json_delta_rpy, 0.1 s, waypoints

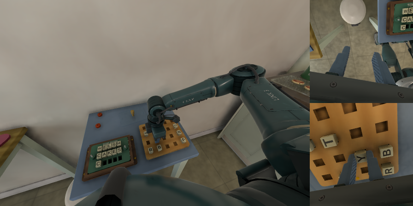R 367 -109 38, -1 0 -100, -100 -1 1, 21. L 341 335 283, 0 1 -100, -32 -95 -1, 44. Base. Camera 110 -25 499, 72 -22 -65, -29 -96 0

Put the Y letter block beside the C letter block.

{"right": {"position": {"x": 0.1, "y": 0.5, "z": 18.2}, "rotation": {"roll": 0.1, "pitch": -0.4, "yaw": -0.3}, "grip": 0.14}, "left": {"position": {"x": 0.5, "y": -0.4, "z": 0.1}, "rotation": {"roll": -0.3, "pitch": -0.3, "yaw": 0.5}}, "base": {"forward": 0.1, "left": 0.2, "turn_left": 0.0}}
